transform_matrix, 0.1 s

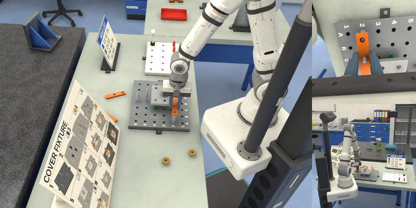R 248 281 939, 0 0 -100, 46 89 0, 22. Base. Camera -497 772 1816, 63 -34 -70, -44 -90 4
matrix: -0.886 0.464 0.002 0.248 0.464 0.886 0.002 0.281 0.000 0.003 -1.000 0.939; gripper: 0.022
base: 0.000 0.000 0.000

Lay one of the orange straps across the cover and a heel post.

matrix: -0.886 0.464 0.002 0.248 0.464 0.886 0.003 0.281 0.000 0.003 -1.000 0.935; gripper: 0.011
